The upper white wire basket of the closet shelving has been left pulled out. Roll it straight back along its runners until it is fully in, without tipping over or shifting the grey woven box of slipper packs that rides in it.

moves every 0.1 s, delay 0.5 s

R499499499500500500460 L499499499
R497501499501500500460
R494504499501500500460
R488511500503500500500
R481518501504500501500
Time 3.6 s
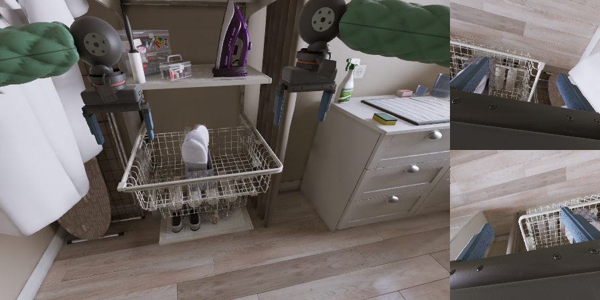C533 R546553365500600500402500481110e661518317 L436563358500600500402500481110e330525291

R474526502506500501460
R468532502508500502460e482499521
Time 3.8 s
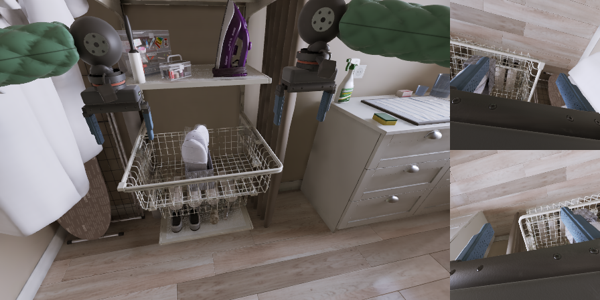C533 R546554365500600500402500481110e661518317 L436563358500600500402500481110e330525291

R463535502509500502460
R461536502509500502468
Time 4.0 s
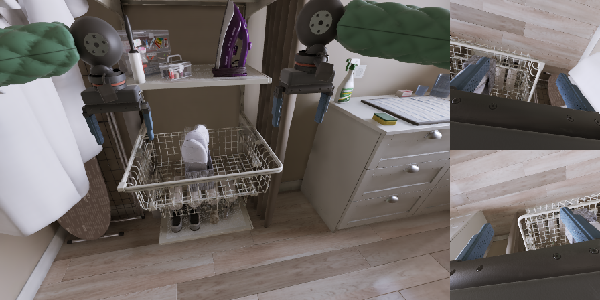C533 R544556365500600502402500481091e660518318 L436563358500600500402500481110e330525292

R460538502510500502500
R461537502511500502500e469502531
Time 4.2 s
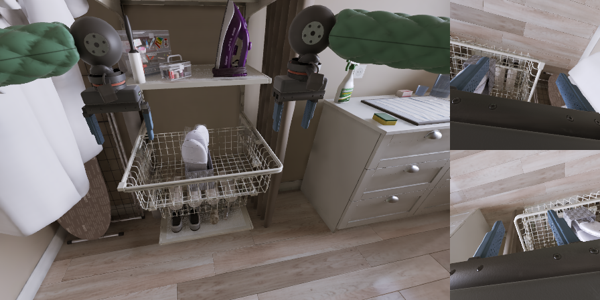C533 R539562366499600506402500481051e658518321 L436563358500600500402500481110e330525292

R461537503511500503500e466502531
R461537503511500503500e464505532
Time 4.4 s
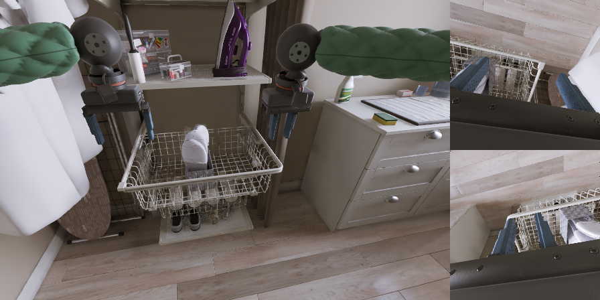C533 R532569367498599512402500481012e654517325 L436563358500600500402500481110e330525291

R462537503511500502500e463508533
R463538503510500502500e460512533
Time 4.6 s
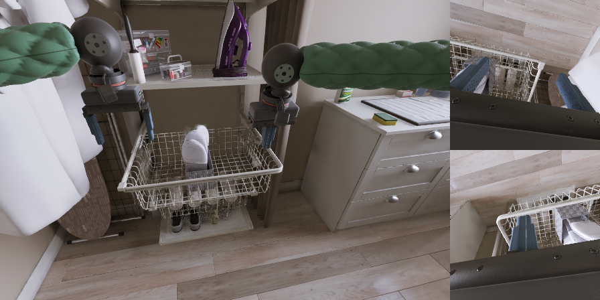C533 R524578367497598518402500481000e649518332 L436563358500600500402500481110e330525291

R464538504509500502500e459516533
R465540504509500502500e458519532
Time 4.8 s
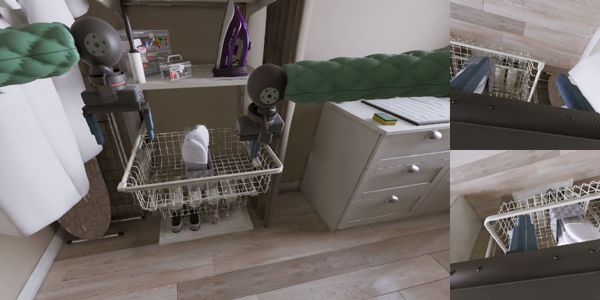C533 R515586368495596526402500481000e642518338 L436563358500600500402500481110e330525291

R469538504508500502500e461520528
R473538504506500502500e464522524
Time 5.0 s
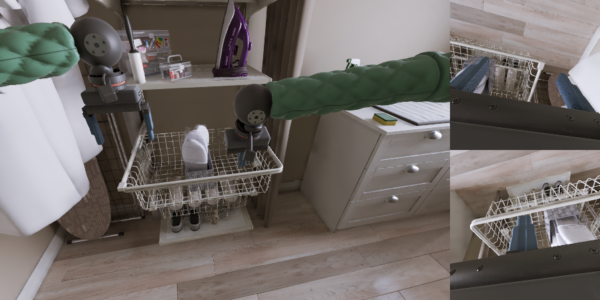C533 R507594369494594534402500481000e634519344 L436563358500600500402500481110e330525291

R479532505505500501500
R484527504
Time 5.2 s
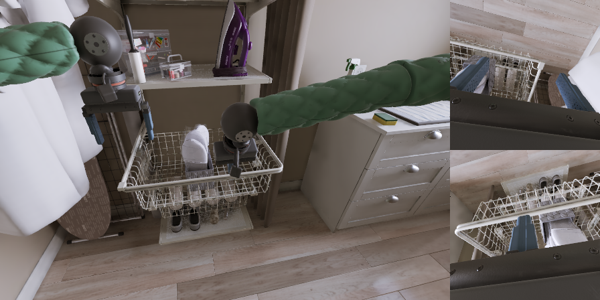C533 R500602370493592539402501481000e626521351 L436563358500600500402500481110e331525291

R490519502502500501500
R495513501
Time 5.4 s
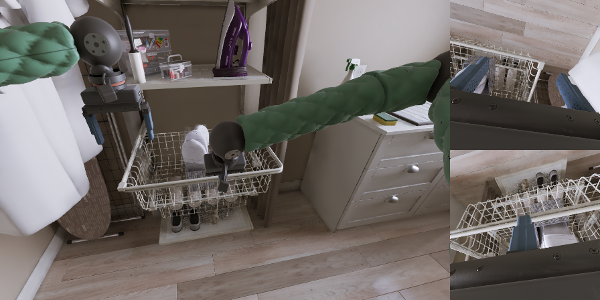C533 R493611371492589545402500481000e617525357 L436563357500600500402500481110e331525291

R498505501
R499501500
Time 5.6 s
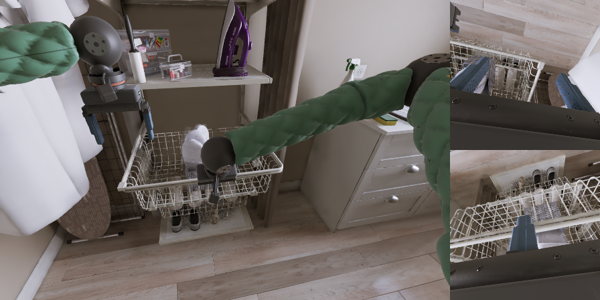C533 R488618372491587548402500482000e611528361 L436563357500600500402500481110e331525291

hold
hold
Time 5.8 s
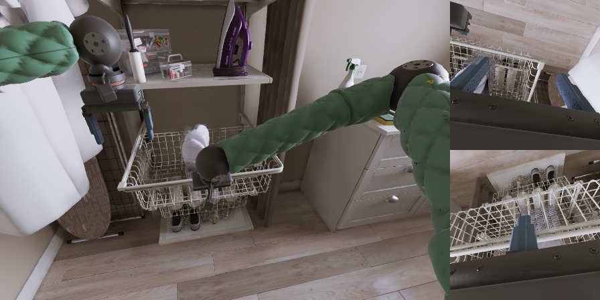C533 R486623373491587549402500482000e608532363 L436563357500600500402500481110e331525291

hold
hold
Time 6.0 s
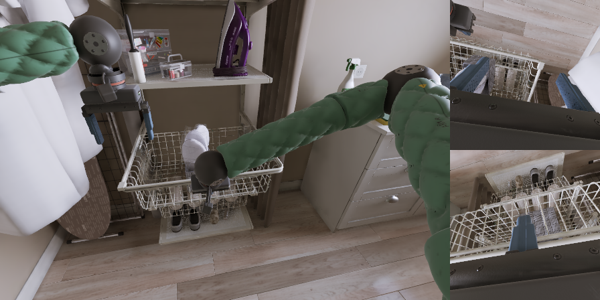C533 R485625373491587549402500482000e607533363 L436563357500600500402500481110e331525291

hold
R502497499
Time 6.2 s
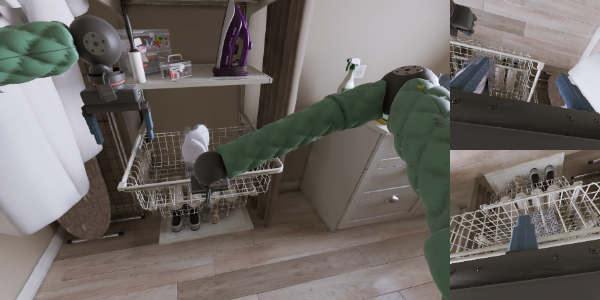C533 R485625373491587549402500482000e607533364 L436563357500600500402500481110e331525291

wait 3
R500498503
R499497507
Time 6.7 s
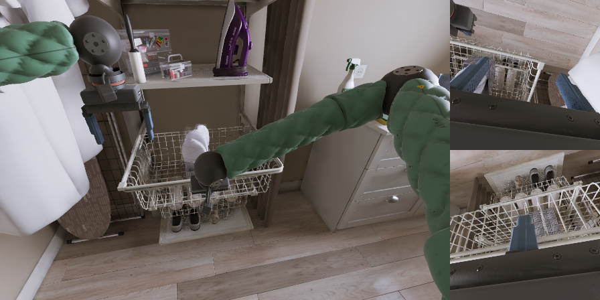C533 R485625373491587549402500482000e607533363 L436563357500600500402500481110e331525291

R499497510e497499501
R498497511
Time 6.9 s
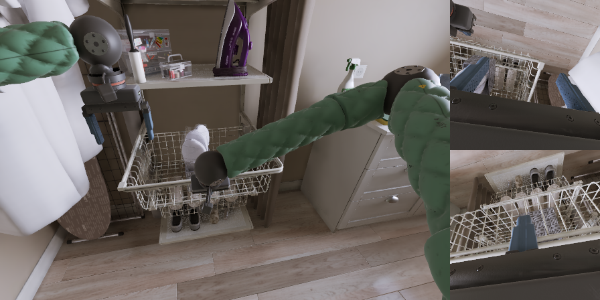C533 R485624373491587549402500482000e607533363 L436563357500600500402500481110e331525291

R498496512
R498497514
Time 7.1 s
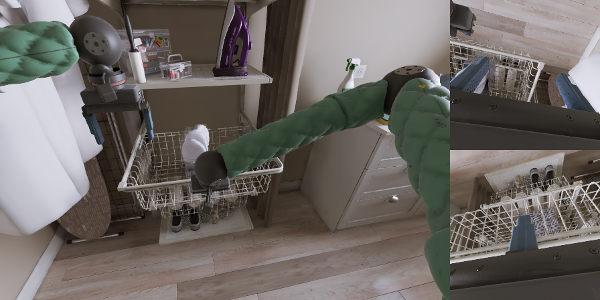C533 R485624374491587549402500482000e607533363 L436563357500600500402500481110e331525291

R498498516
R497498520
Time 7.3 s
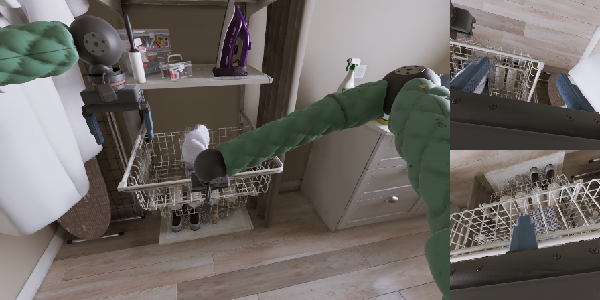C533 R485624376491587549402500482000e607533363 L436563357500600500402500481110e331525291

R495498529e495500502
R494498535501500500500
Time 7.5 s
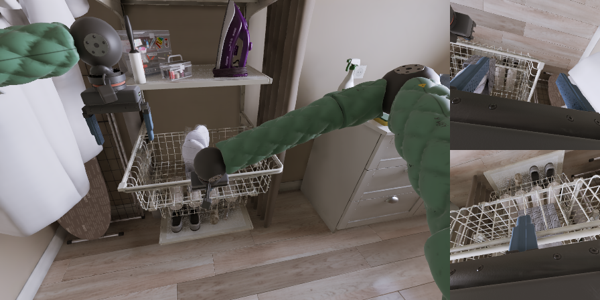C533 R484624379491587549402500482000e607533363 L436564357500600500402500481110e331525291

R493498540 L501499499
R492498543e490505505
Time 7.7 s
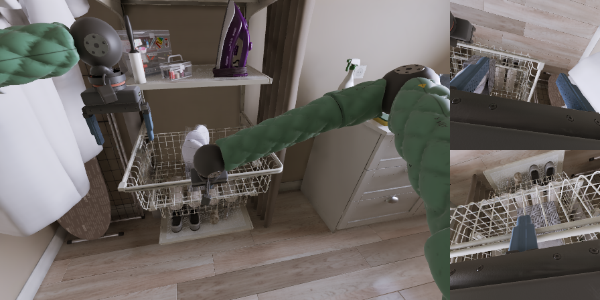C533 R484624381491587549402500481000e607533364 L436563357500600500402500481110e331525291

R492497543e489503505
R492497543e486505506
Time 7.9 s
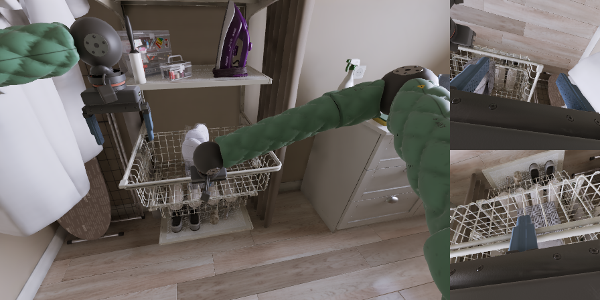C533 R482624387491587548402500481000e606533364 L436563358500600500402500481110e331525292

R493497542e486506506
R493497543e486506506
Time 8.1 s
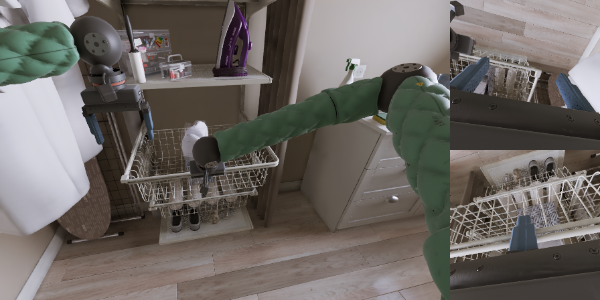C533 R481623394491587548402500481000e605533364 L436563358500600500402500481110e331525292

R493496543e485506506
R493496543e482508507
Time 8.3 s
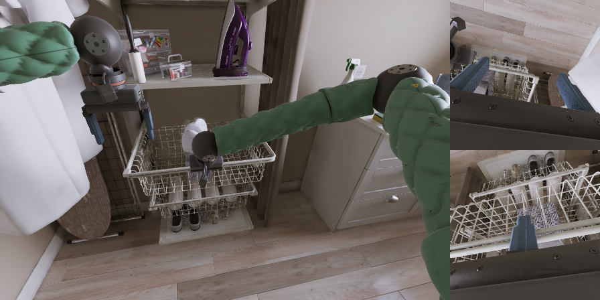C533 R479624402491587548402500481000e603533365 L436563357500600500402500481110e331525291

R493496542e481508507
R493496540e483507506
